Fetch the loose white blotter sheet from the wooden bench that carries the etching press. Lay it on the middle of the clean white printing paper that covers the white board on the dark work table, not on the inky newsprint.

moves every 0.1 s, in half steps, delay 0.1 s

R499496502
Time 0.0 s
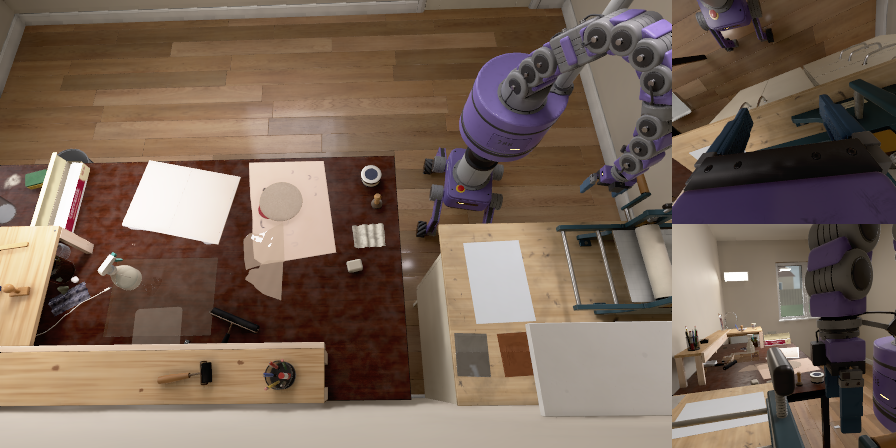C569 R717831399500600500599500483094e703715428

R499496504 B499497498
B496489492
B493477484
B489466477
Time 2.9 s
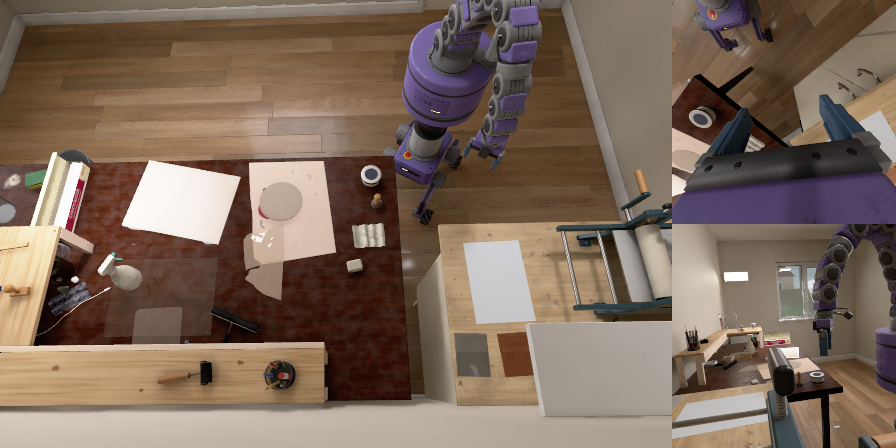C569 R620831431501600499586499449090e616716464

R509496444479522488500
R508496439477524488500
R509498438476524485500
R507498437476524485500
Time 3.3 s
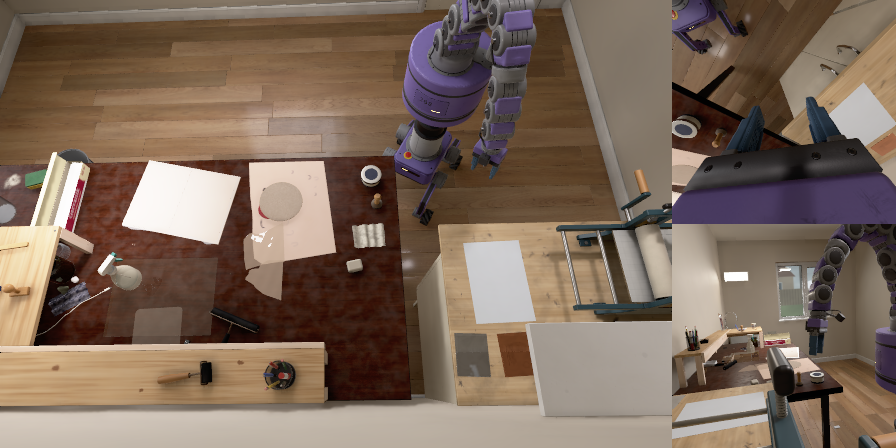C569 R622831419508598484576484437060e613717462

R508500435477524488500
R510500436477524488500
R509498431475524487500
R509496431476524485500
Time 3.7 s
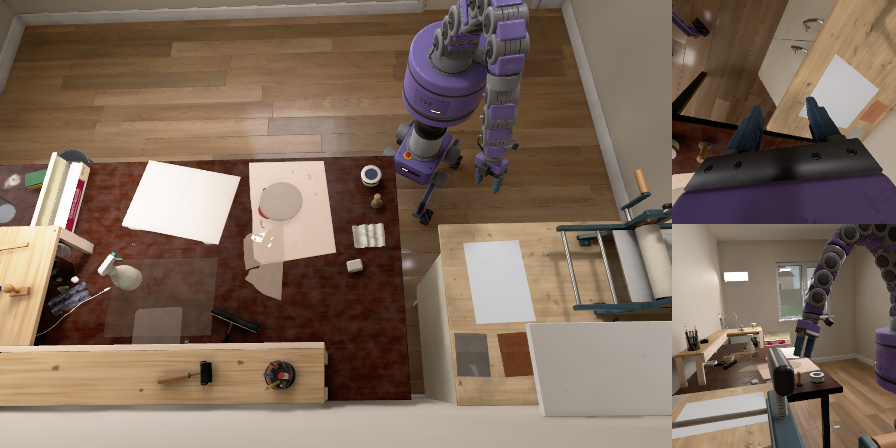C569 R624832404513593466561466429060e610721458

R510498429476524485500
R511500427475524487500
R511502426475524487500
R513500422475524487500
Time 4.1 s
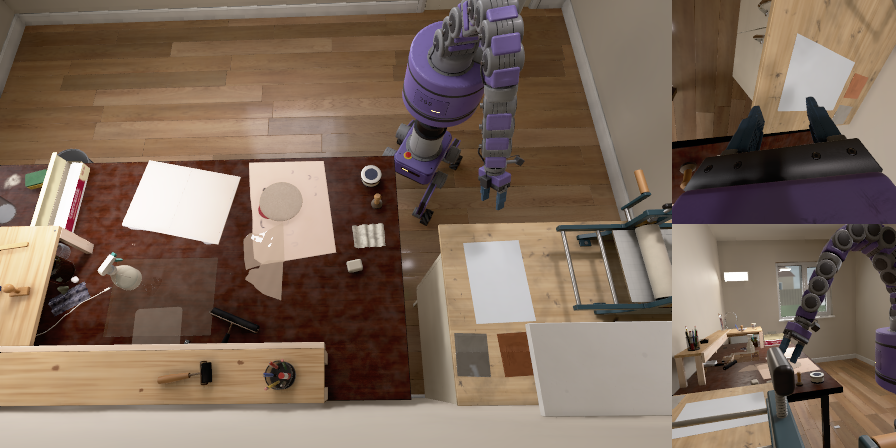C569 R627833388514585449543448426060e608727453

R513502422475524487500
R515504421477522488500
R515504414477522488500
R517510415477522488500
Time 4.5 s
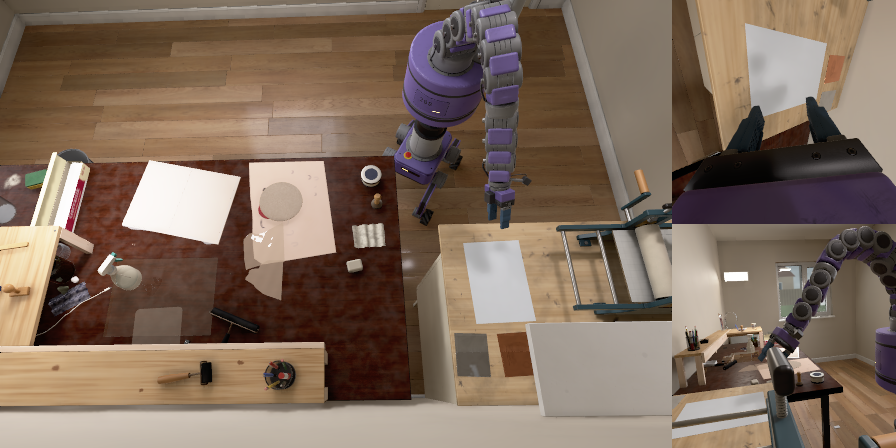C569 R630834370511573433525433430060e611737446

R516518412479522488500
R515534421481520489500
R512548436482516492500
R507558467487510495500
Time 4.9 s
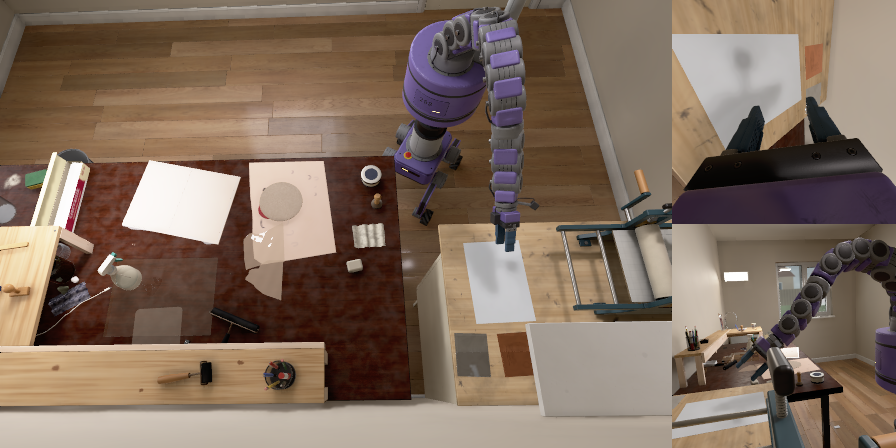C569 R633840350506563422508422438060e618752437

R503556492492506497500
R499542504
R499524504
R499510504
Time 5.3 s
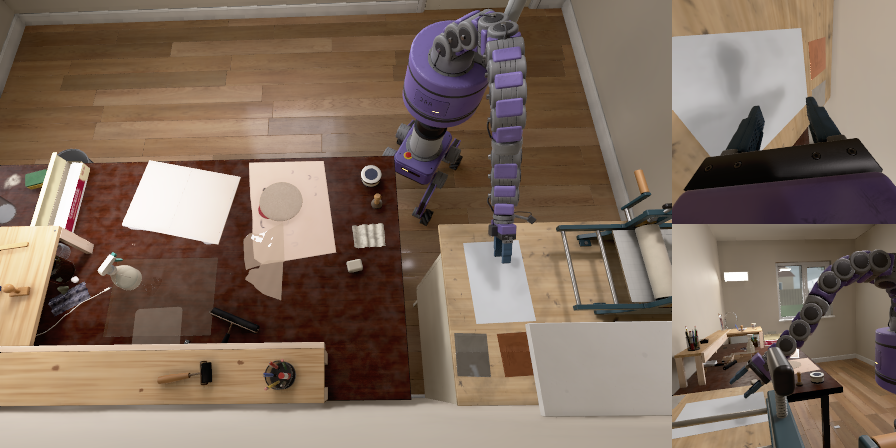C569 R634852346503558419503419442060e623767435

hold
hold
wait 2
R499496504
R498496506
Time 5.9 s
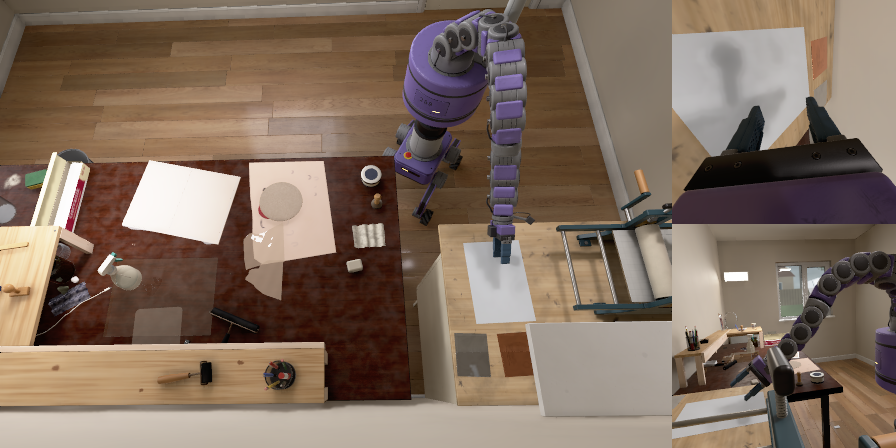C569 R634854346503558418503418443060e623768434

hold
hold
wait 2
R499502502
R499506502
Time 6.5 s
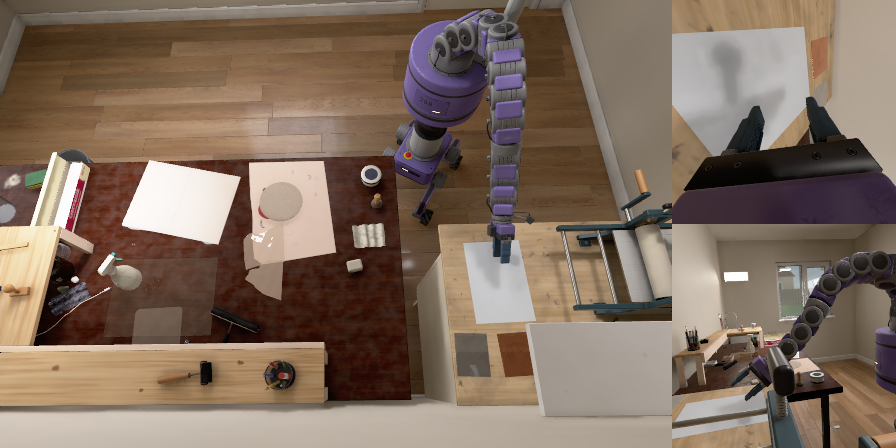C569 R634854346503558418503418442060e623768434

R499508504
R499508504
R499508502
R499506502
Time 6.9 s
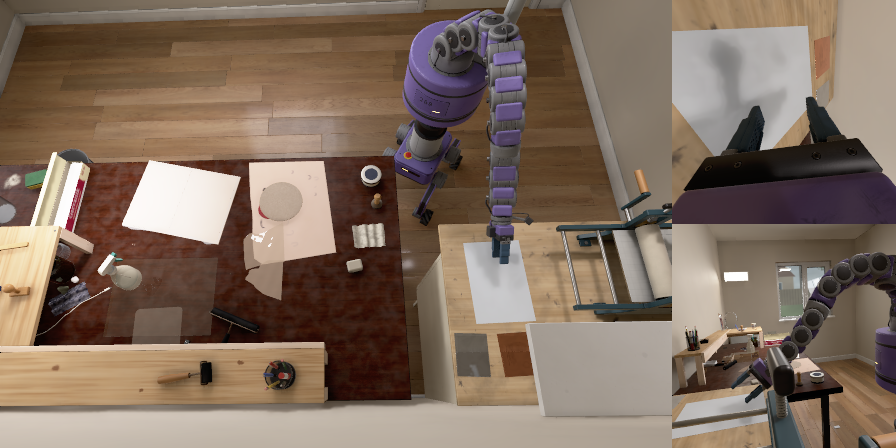C569 R634856346503558418503418442060e624770434

R499506504
R499506504
R499506502
R499506502
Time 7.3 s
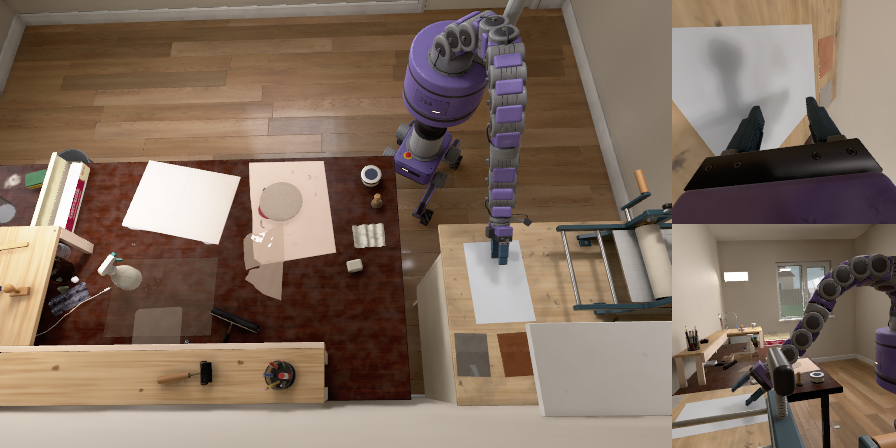C569 R634859346503558418503418442060e624772434

R499506502
R499508502
R499508504
R499496504
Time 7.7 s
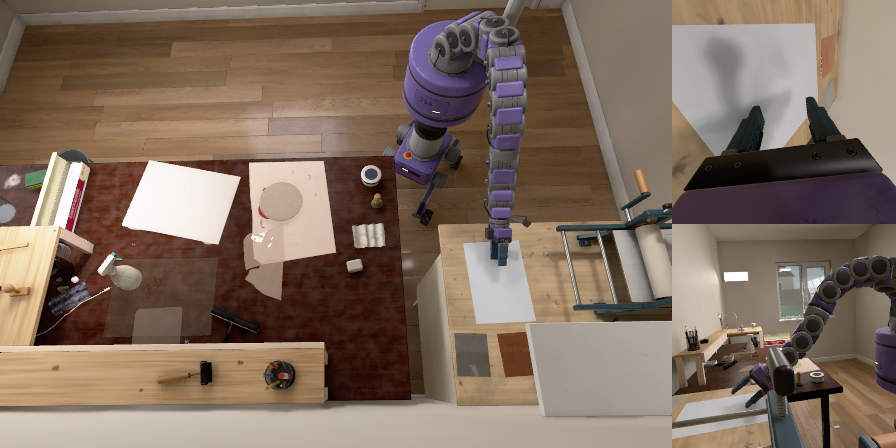C569 R634860346503557418503418443060e625774433

hold
hold
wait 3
R499496504
R499500510
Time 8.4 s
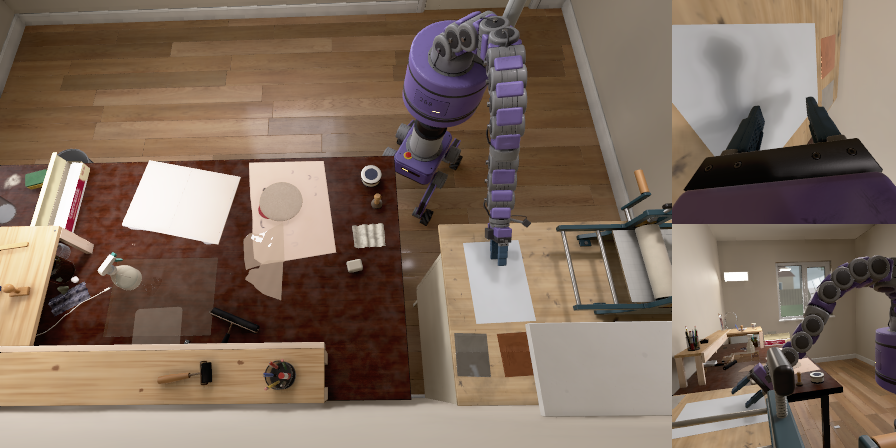C569 R634860346503558418503418443060e625774433

R498504516
R499506527
R498506537
R497504544
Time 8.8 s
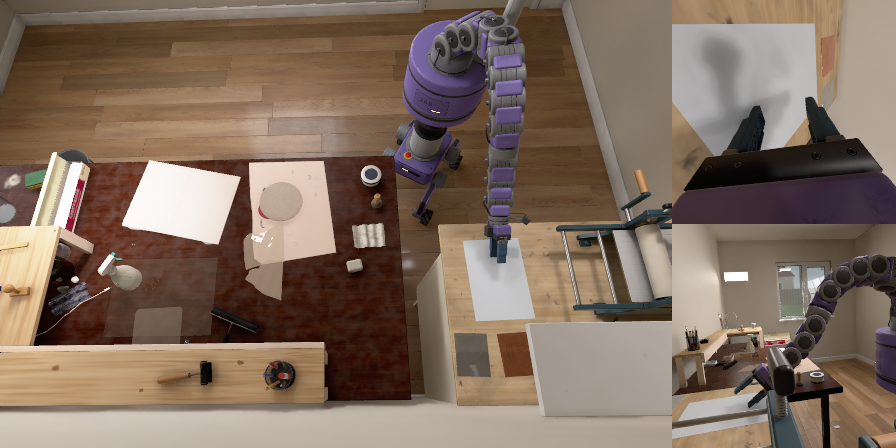C569 R634861349503557418503418443059e624773434

R499504546
R497504545
R496506547
R497506545
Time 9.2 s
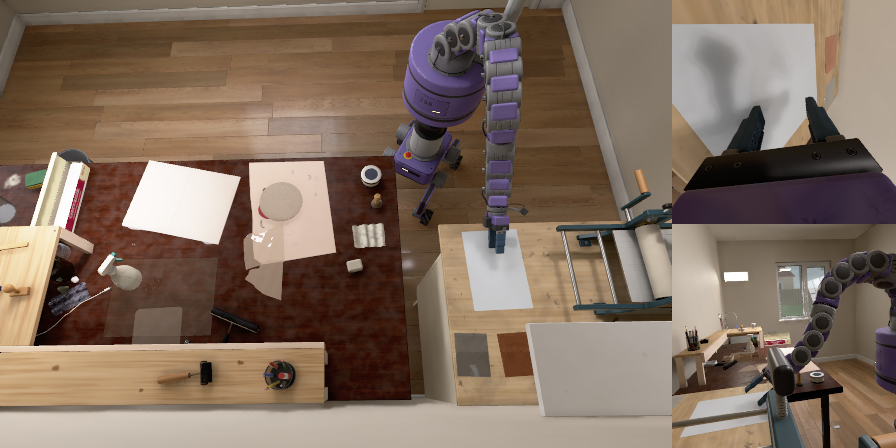C569 R633861358503557418503418444059e620771437

R499506546
R499504546
R497504545
R499506546
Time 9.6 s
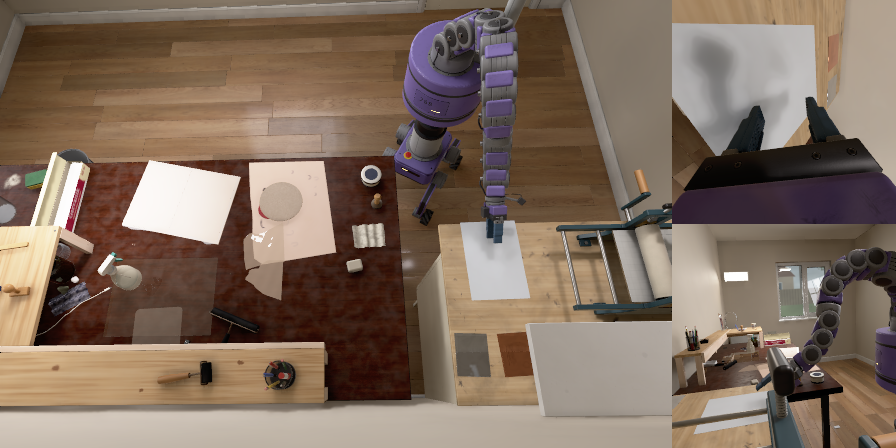C569 R633860368503556417503417444059e617769440

R498506542
R499504534
R500504525
hold
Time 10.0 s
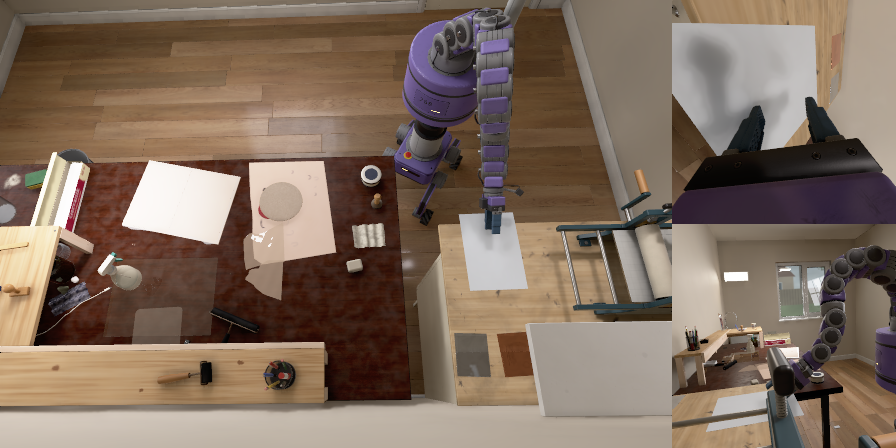C569 R633861376503557418503418443059e615768443

R498504506
hold
R499504504
R499496504500500500500
R499486510
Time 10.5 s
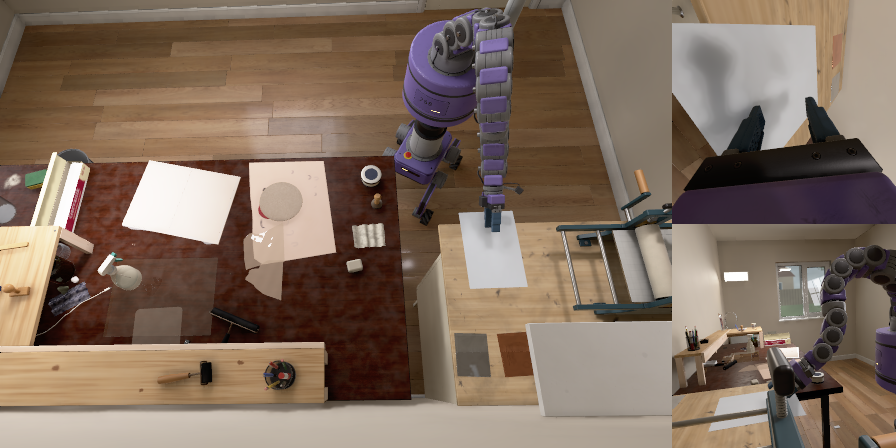C569 R633861377503557418503418443059e614768443

R498476518498500499500
R499476540496500499500
R499484559494500498500
R497490564494502500500
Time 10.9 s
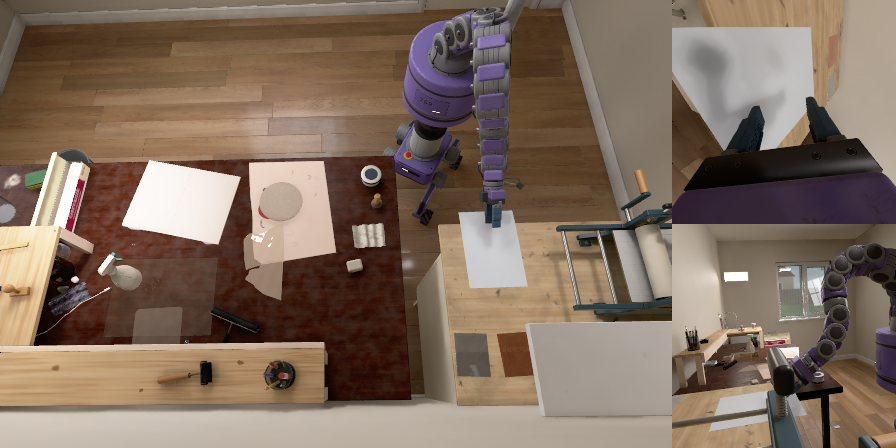C569 R633857382503556417503417444060e612765445

R498496565496502501500
R498502565494500498500
R498510561494500500500
R497532544496502501500
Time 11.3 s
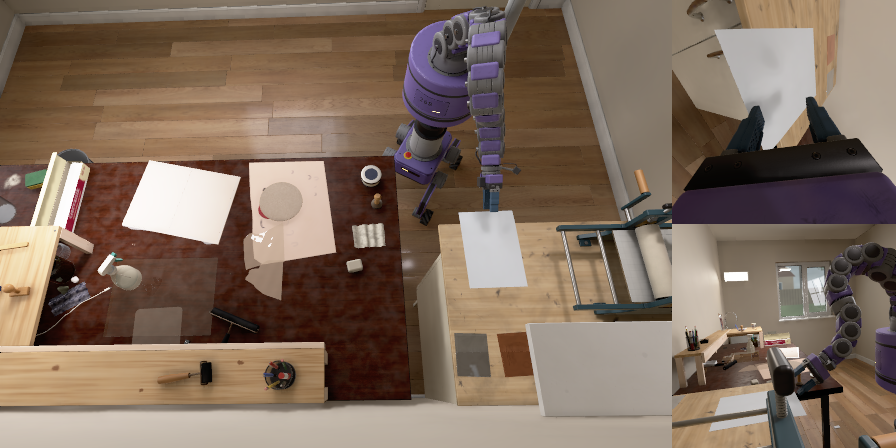C569 R632856396503552415502415448060e608767450

R500550519496502501500
R501554496496500499500
R500544475496500499500
R499524460496500501500
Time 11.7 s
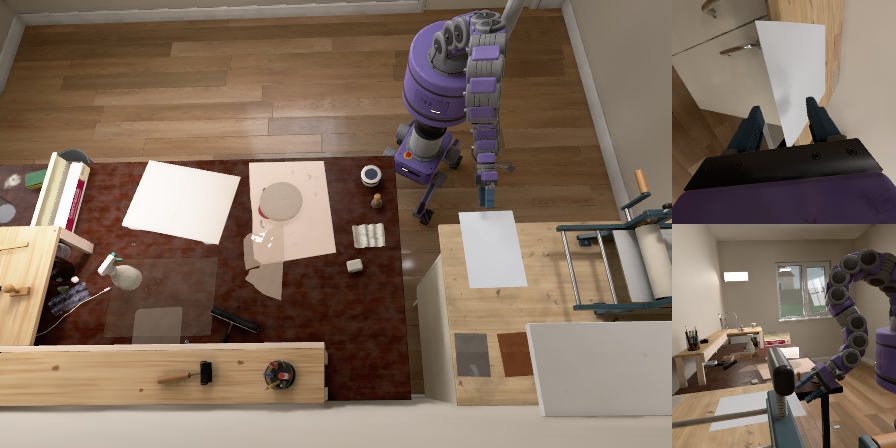C569 R632866401503550413501413450060e610779449

R503502450
R501486460498502499500
R500482475
R500486489
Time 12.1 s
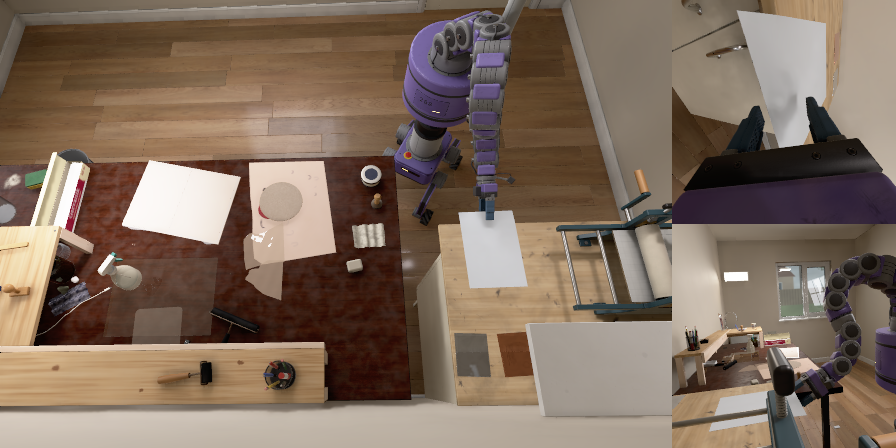C569 R632869391502548412501412452060e613782446

R499492497
hold
R499496502
R499496502500500500460
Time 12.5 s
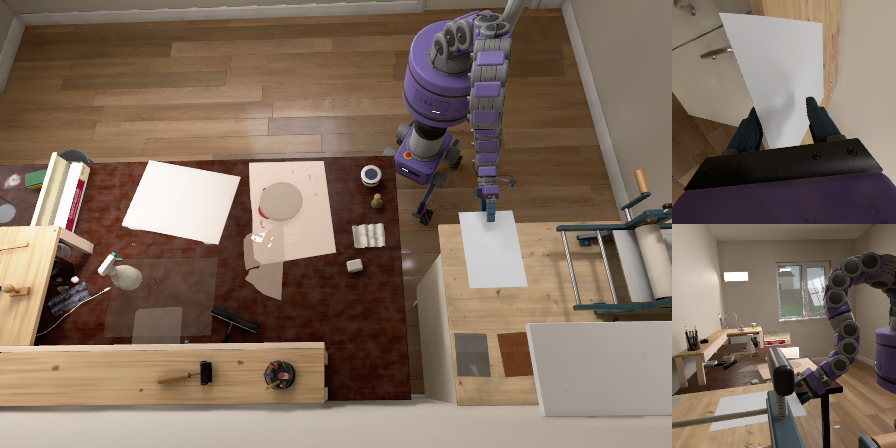C569 R632868389502548412501412452060e613781446

R499494502500500500460
R499490502498500499460
R499488502498500499460
R499486502500500500461
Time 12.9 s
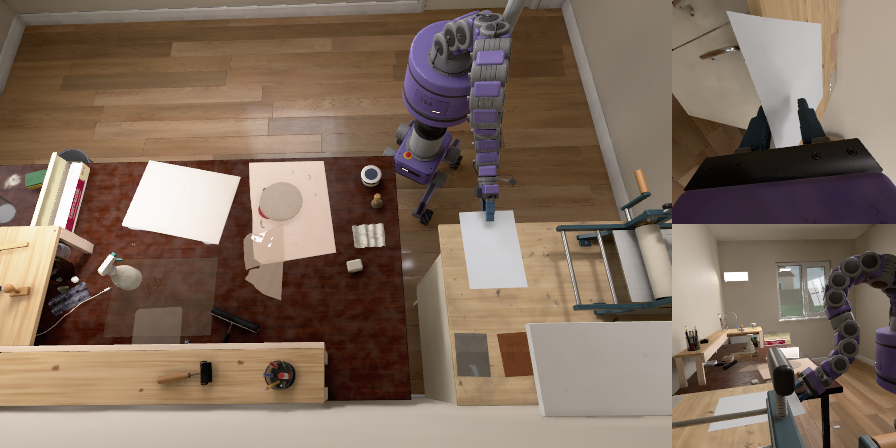C569 R632867389502547412501412453034e613780446

R499484504
R499484504
R499484502
R499482502
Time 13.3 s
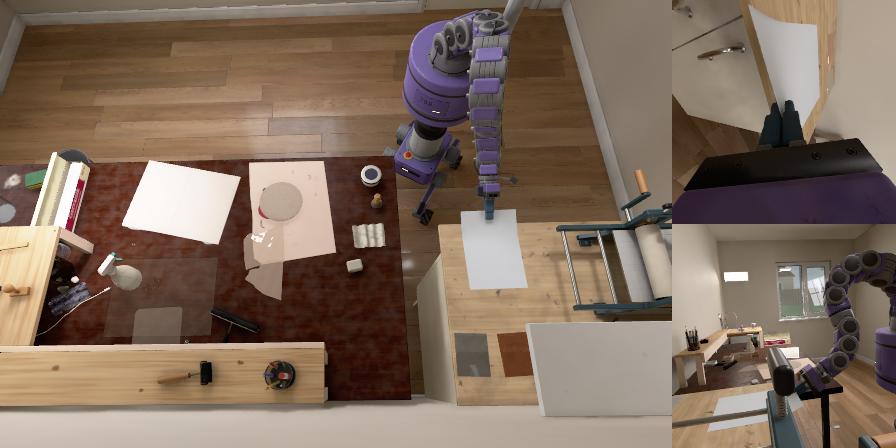C569 R632864389502548412501412452006e612778447

R497472501e501476498
R499456497
R498430493
R500408489500504500500
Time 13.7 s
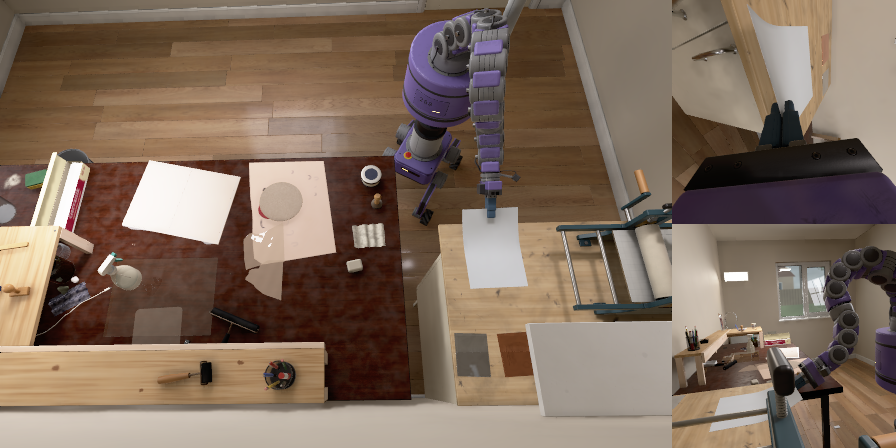C569 R632857388502548412501412452006e611772447

R496398486500512500500
R498394482498518499500
R497394480498518499500
R495394479500518500500
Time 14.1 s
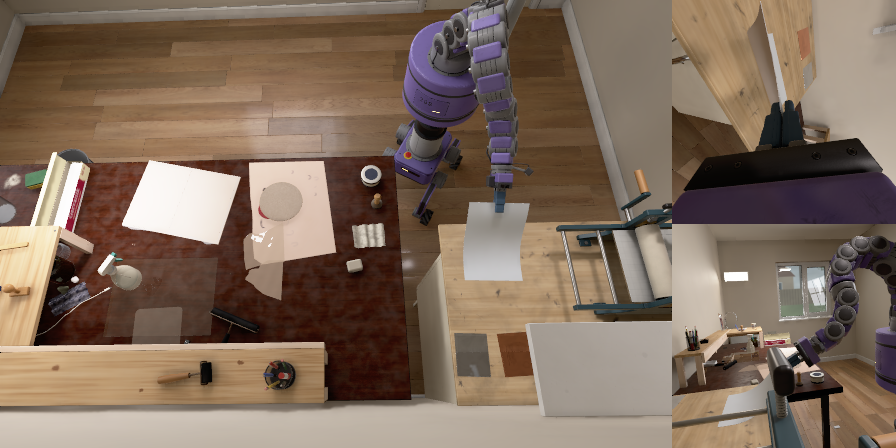C569 R632835384493547412496412453006e611753452

R496394475500516500500
R497396473497514501500
R498404476497510501500
R498416480498508499500
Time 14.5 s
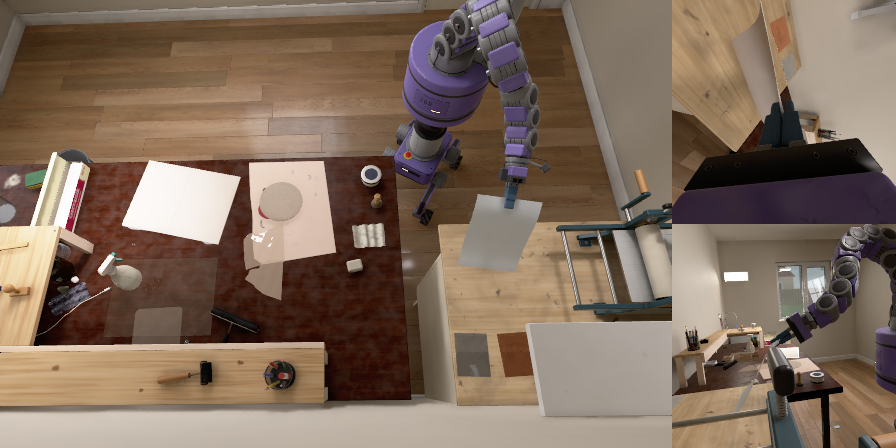C569 R631813378483547414491412454006e615736458

R497434484498506499500
R499458491
R499480497500502500500
hold
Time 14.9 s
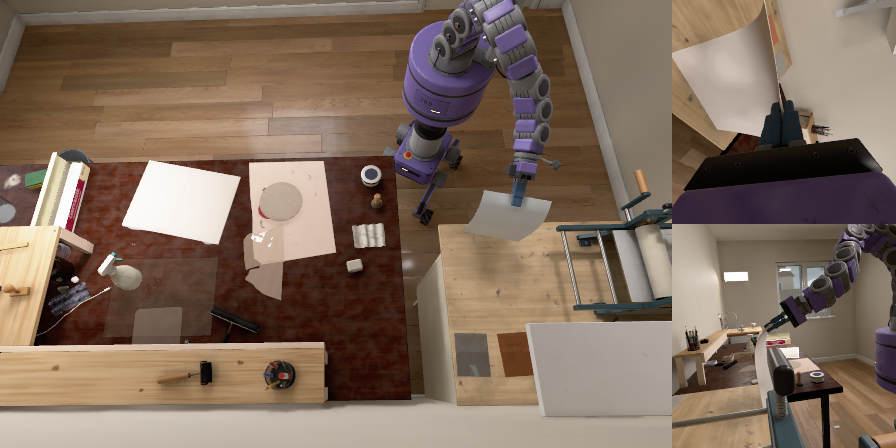C569 R631801374480547414489412454006e617726461

hold
hold
hold
hold
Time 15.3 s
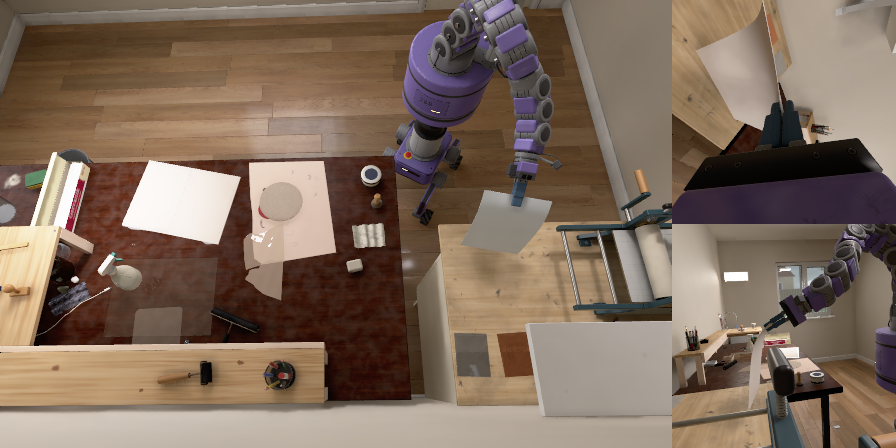C569 R631801374480547414489412454006e618726461

hold
hold
hold
hold
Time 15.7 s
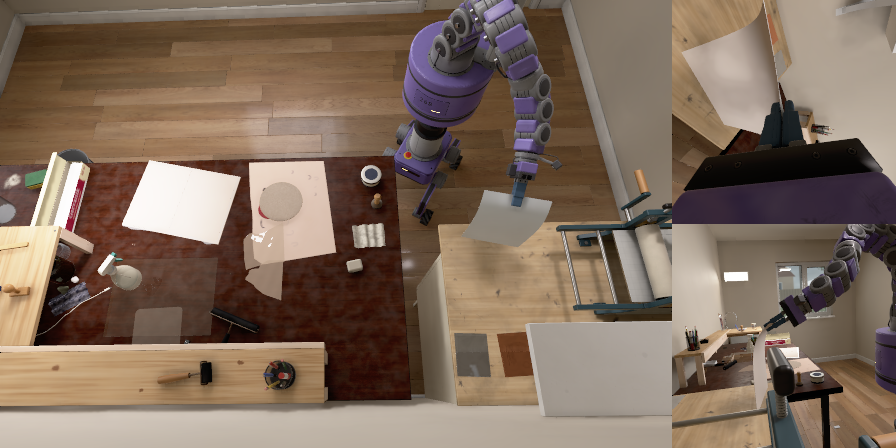C569 R631801374480547414489412454006e618726461

hold
hold
B501496497
B504487491
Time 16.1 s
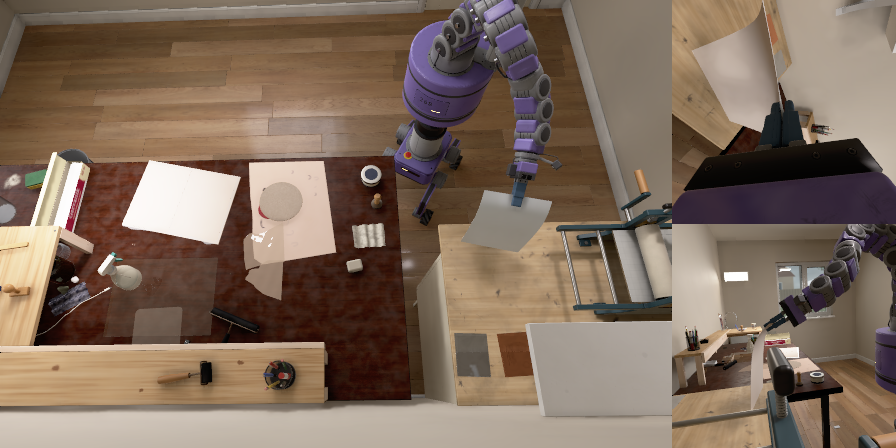C569 R631801374479547414489412454006e618726461

B507476483
B510465476
B513456470
B515448464
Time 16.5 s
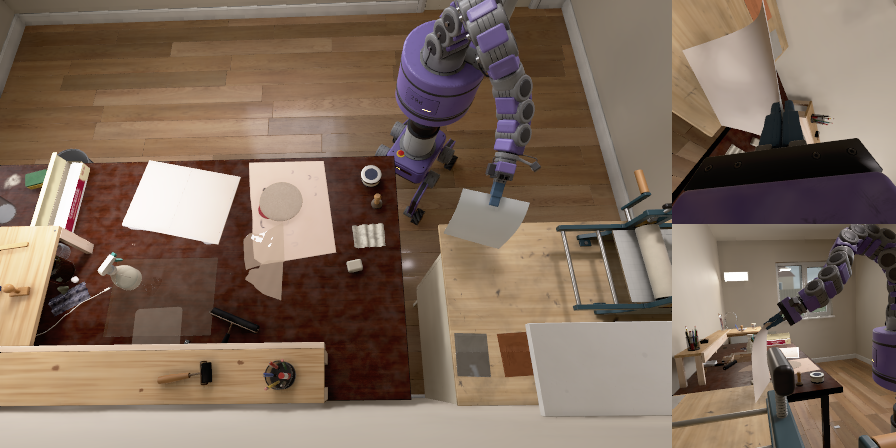C569 R609801376474547416486412455006e602725463

B516443460
B516440457
B517439455
B517439456
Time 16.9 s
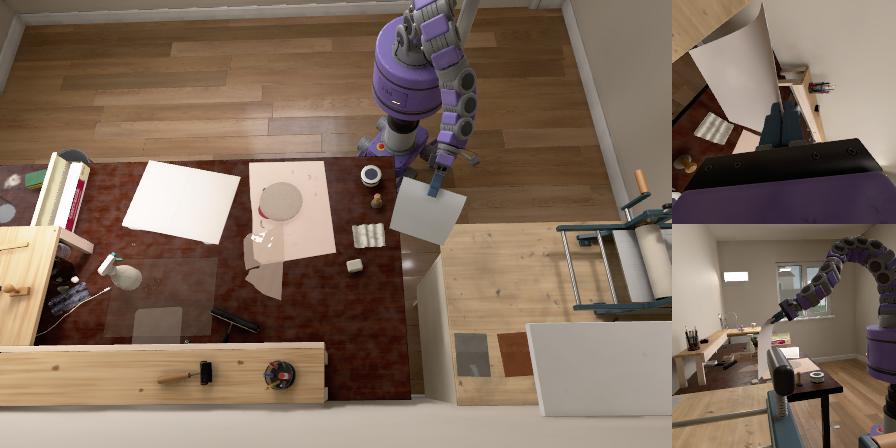C569 R560800385464547419480412457006e567725472

B517439457
B515443460
B514449463
B512457469
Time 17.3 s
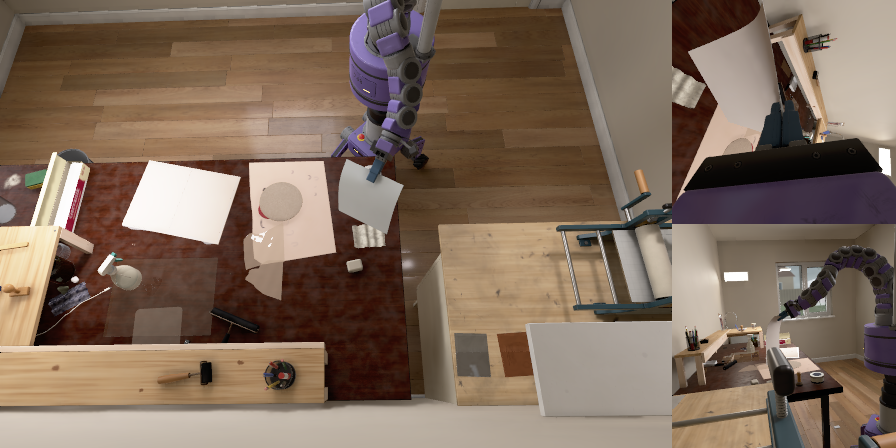C569 R514801400454547425475412460006e532726485

B510465475
B508475482
B505486490
B503495496
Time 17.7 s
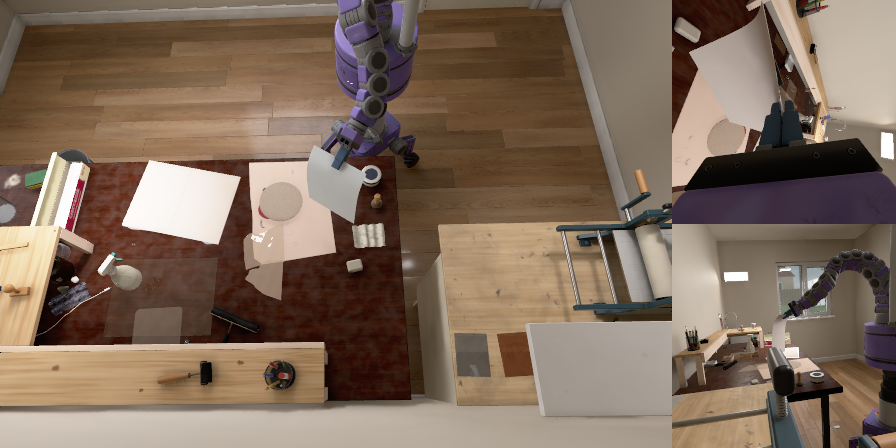C569 R489800411449547428472412462006e512726494

B506498496
B513496490
B522492484
B530489479
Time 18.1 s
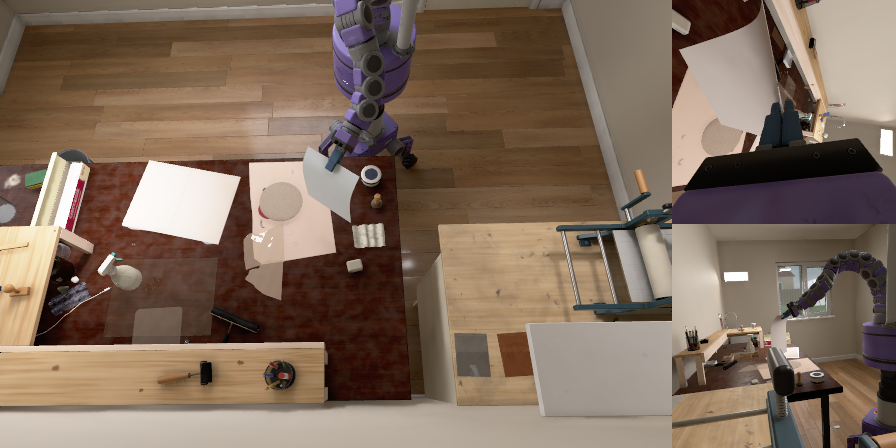C569 R483801409447547430472412462006e507726494

B538486474
B544484469
B549483465
B555481461
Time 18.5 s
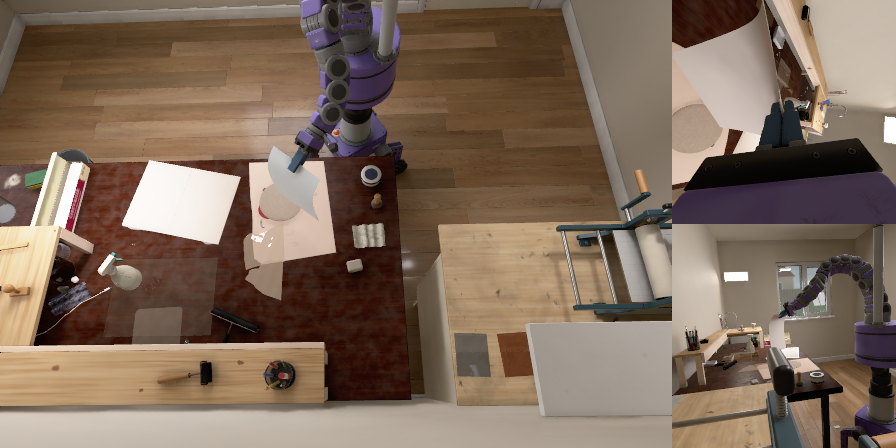C569 R450801409441547434468412465006e483726492

B559479458
B562478456
B564477454
B565477453
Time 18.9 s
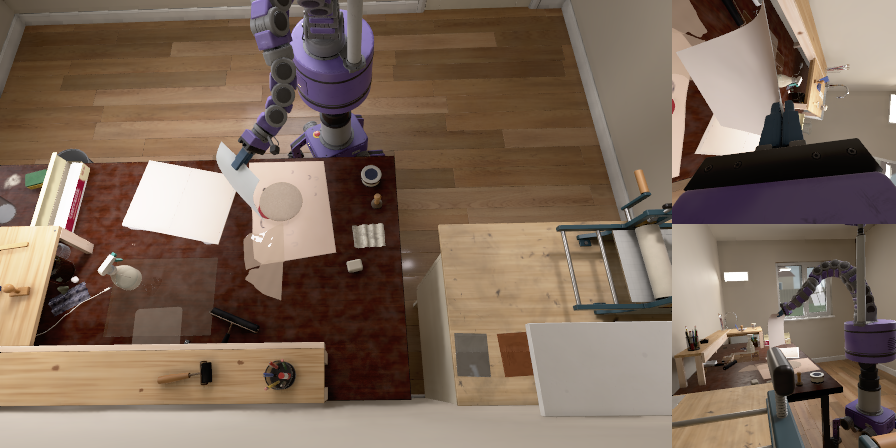C569 R401801413433547442464412470006e446726492

B565477454
B563477455
B561477456
B558479459
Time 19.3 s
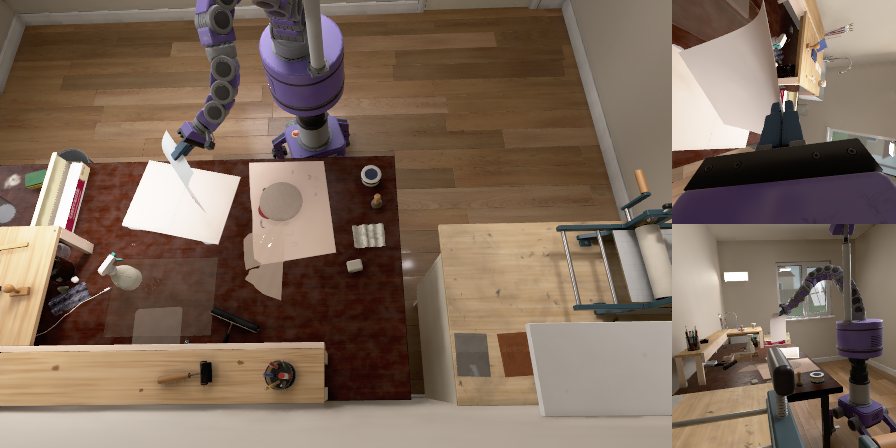C569 R350801425426547452460412475006e405726496

B554481462
B548483465
B542485470
B536488474
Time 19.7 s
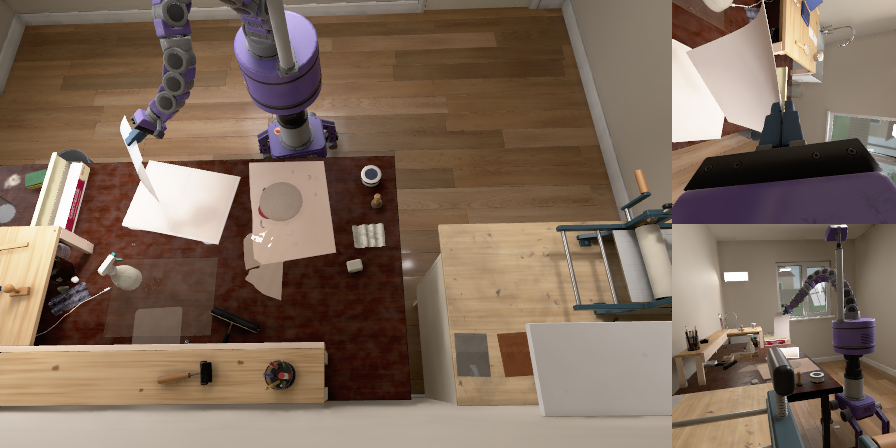C569 R310801440421547461457412480006e372726505

B528490479
B521493485
B513496492
hold
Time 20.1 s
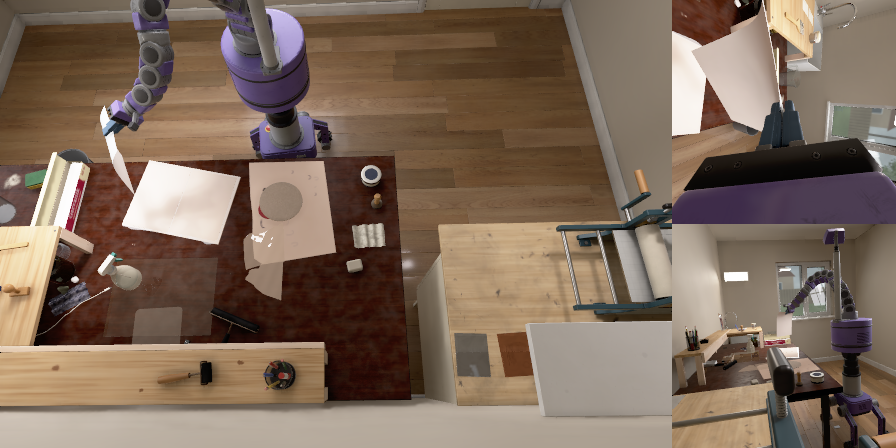C569 R291801449419547466456412482006e354726510

hold
hold
hold
hold
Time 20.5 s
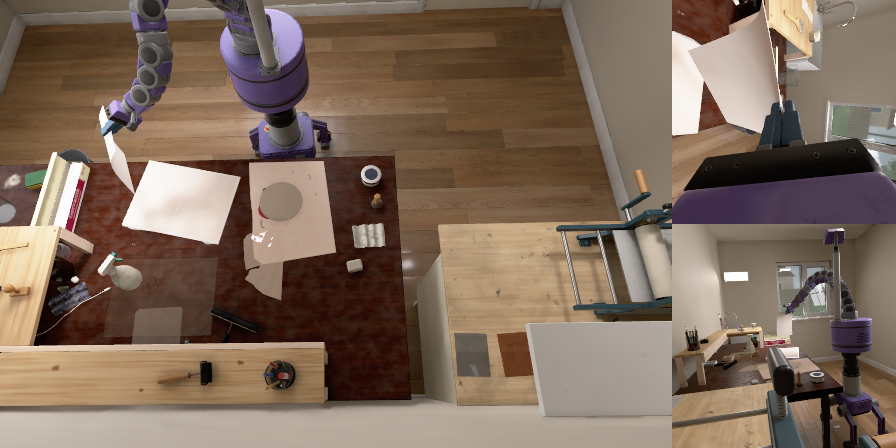C569 R291801449419547466456412482006e353726510

hold
hold
hold
hold
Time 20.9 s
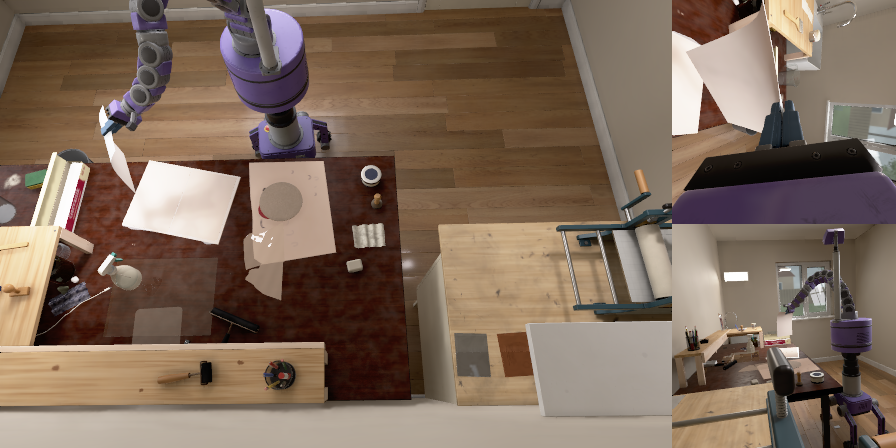C569 R291801449419547466456412482006e353726511

hold
hold
hold
hold
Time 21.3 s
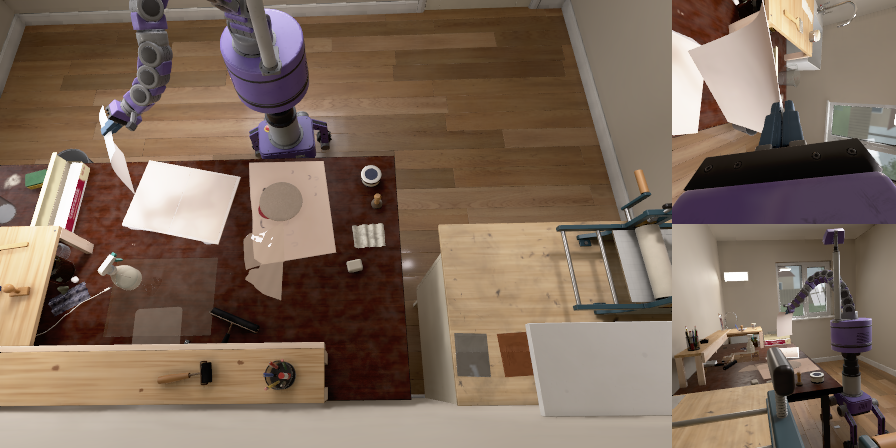C569 R291801449419547466456412482006e353726511

hold
hold
hold
hold
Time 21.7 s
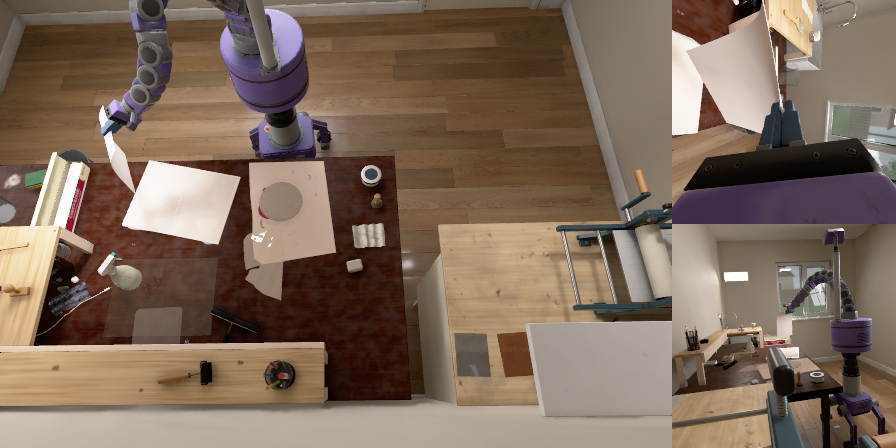C569 R291801449419547466456412482006e353726511

hold
hold
hold
hold
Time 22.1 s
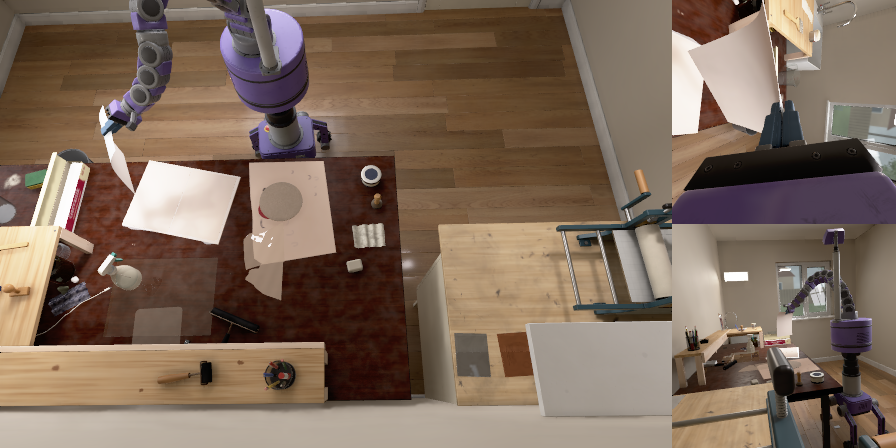C569 R291801449419547466456412482006e353726511

hold
hold
R500502500500504500500
R494512498500510500500
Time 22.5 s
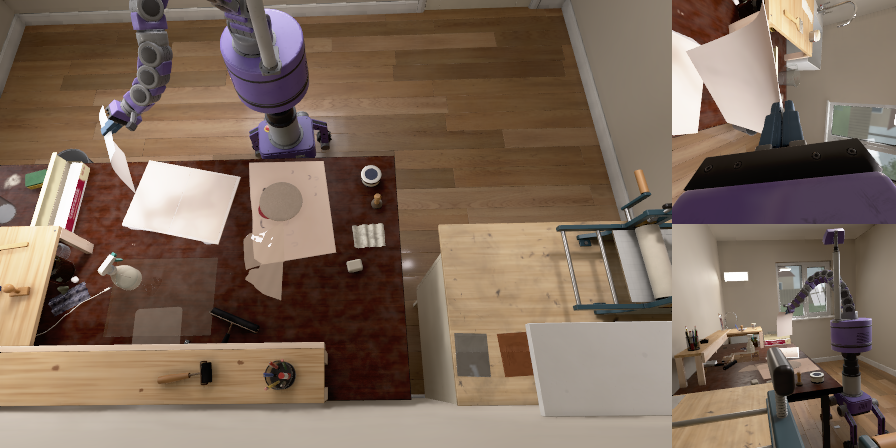C569 R290801449419547466456412482006e353726511

R490526492500518500500
R484536490499526497500
R484548486501532498500
R480556485500536500500
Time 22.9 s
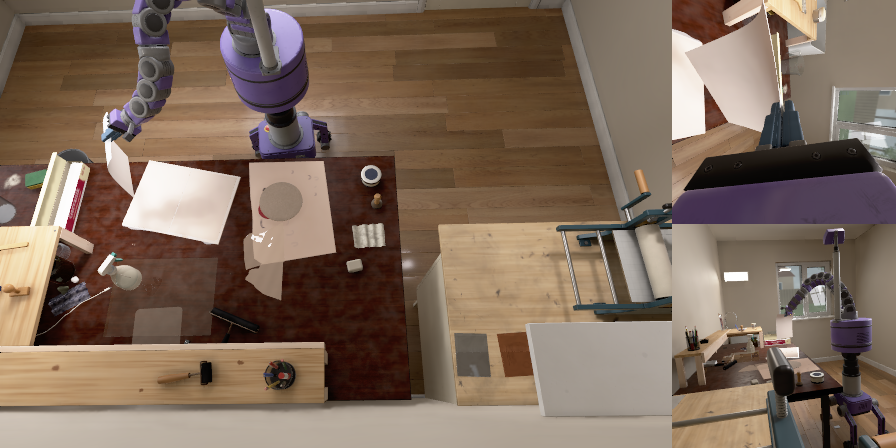C569 R287808447415549480452413489006e354732502

R484558486499534502500
R488560485499532502500e536572398
R500566483500532500500e542578392
R516578478500532500500e546592393
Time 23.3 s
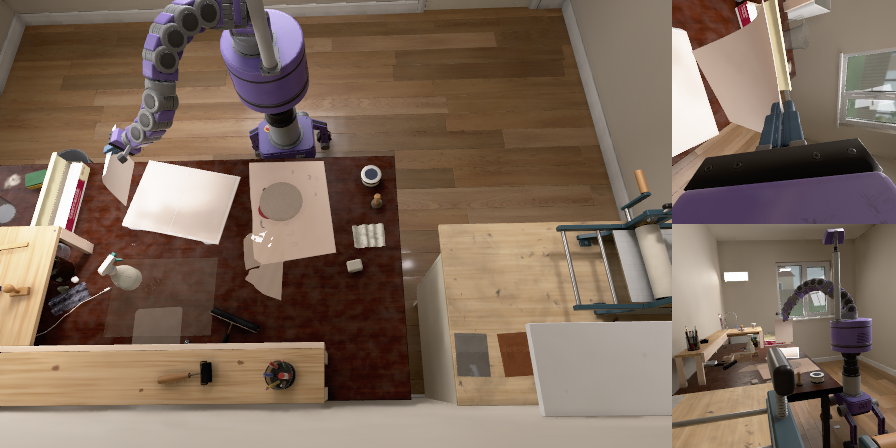C569 R283823443413550503450413502006e359746482

R537580479500526500500e547592413
R553584481500520500500e552594429
R568574481499512502500e555578447
R577572485
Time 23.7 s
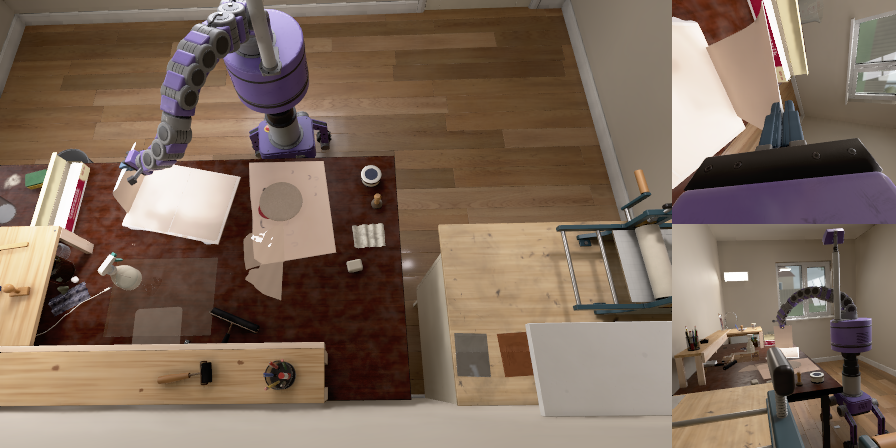C569 R292841438415550519451413511006e369765463

R577570487
R503496503
hold
hold
